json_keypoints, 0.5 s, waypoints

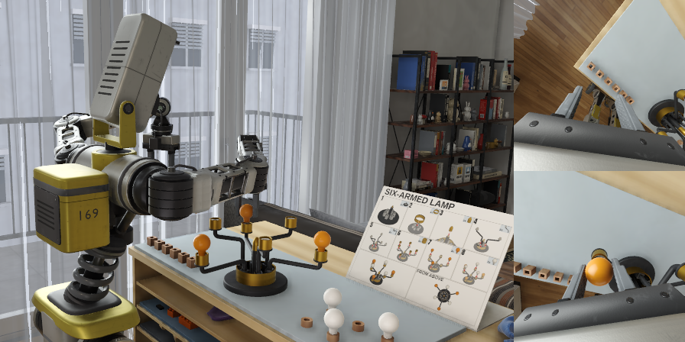R 520 71 169, -1 -3 -100, 46 -89 2, 44. L 391 349 267, 0 1 -100, 43 -90 0, 60. Base. Camera -585 -1176 613, 66 73 -18, 74 -67 3
{"right": {"points": [521.5, 74.4, 289.4, 505.7, 99.3, 168.8, 535.0, 42.9, 170.1]}, "left": {"points": [390.5, 348.8, 387.5, 407.9, 313.3, 267.3, 373.3, 385.5, 267.6]}, "base": [0.0, 0.0, 0.000]}

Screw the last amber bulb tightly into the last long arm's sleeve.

{"right": {"points": [521.6, 74.1, 288.7, 538.2, 95.9, 168.0, 502.8, 45.9, 169.6]}, "left": {"points": [390.6, 348.7, 387.4, 408.0, 313.1, 267.3, 373.4, 385.4, 267.6]}, "base": [0.0, -0.1, 0.000]}
